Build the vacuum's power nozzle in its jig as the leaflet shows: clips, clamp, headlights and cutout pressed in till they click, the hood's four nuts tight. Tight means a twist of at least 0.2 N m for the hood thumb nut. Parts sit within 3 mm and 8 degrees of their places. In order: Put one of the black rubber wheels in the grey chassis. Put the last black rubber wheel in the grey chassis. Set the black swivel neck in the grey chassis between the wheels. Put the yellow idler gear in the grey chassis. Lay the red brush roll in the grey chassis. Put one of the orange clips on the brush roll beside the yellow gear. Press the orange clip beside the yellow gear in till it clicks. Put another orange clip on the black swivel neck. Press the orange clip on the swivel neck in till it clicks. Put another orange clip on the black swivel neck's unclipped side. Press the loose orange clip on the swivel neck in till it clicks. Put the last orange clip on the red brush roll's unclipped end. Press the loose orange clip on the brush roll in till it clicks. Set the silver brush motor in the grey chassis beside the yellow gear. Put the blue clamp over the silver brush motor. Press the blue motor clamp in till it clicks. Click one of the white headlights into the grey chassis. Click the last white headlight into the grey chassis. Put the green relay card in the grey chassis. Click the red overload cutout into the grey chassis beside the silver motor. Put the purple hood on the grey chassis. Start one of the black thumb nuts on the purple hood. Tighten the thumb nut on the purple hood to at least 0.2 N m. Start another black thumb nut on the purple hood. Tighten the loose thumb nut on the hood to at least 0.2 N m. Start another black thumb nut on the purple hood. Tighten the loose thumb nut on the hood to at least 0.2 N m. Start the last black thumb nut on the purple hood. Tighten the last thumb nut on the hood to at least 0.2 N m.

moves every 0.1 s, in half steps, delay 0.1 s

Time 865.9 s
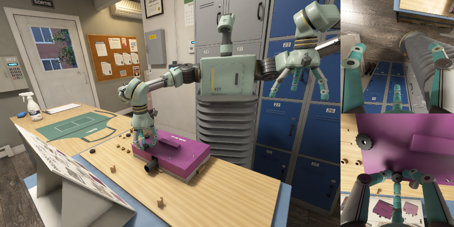C521 R468591397500600500555500416030t500476646i520511646m480511647e441546461 L614543391500600500400500504142t500582647i571459647m429459647e683492399

R502496504500360500500
R502496504500360500500
R501496502500360500500
R501498502500360500500
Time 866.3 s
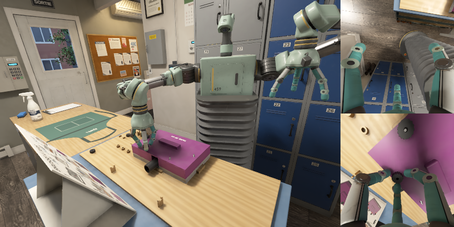C521 R468591397500600500598500482035t500474646i522513646m478513647e440541461 L614543391500600500400500504142t500582647i571459647m429459647e683492399

R501498502500360500500
R501498502500360500500
R501496502500360500500
R503496501500360500500
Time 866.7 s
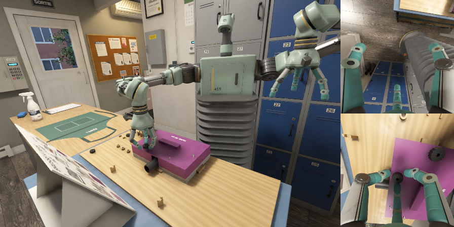C521 R468591397500600500581500559035t500474646i522513646m478513647e439537461 L614543391500600500400500504142t500582647i571459647m429459647e683492399

R503496501499360498500
R503496501499360498500
R501498502500360500500
R501496502500360500500
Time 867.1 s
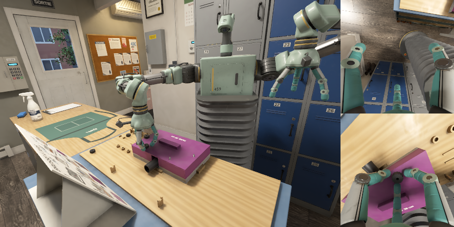C521 R468591397500600500512499599035t500474646i522513646m478513647e439533462 L614543391500600500400500504142t500582647i571459647m429459647e683492399

R501498502500360500500
R501496502500360500500
R501498502500360500500
R502496504500360500500
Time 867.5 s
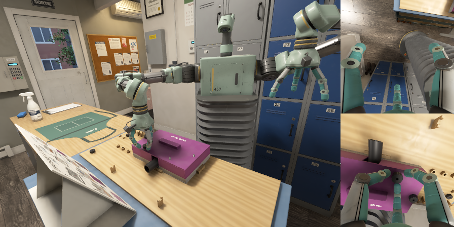C521 R468591397500600500436500577035t500474646i522513646m478513647e439530461 L614543391500600500400500504142t500582647i571459647m429459647e683492399

R502498504500360500500
R501496502499360498500
R501498502500360500500
R501496502500360500500
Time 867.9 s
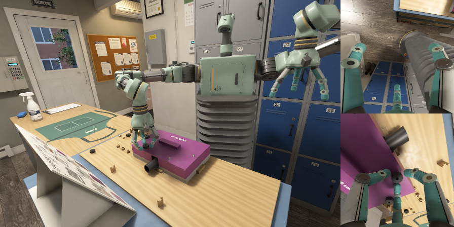C521 R468591397500600500400500506035t500474646i522513646m478513647e439527462 L614543391500600500400500504142t500582647i571459647m429459647e683492399

R501498502500360500500
R501496502502360499500
R501496502500360500500
R503496501500368500500
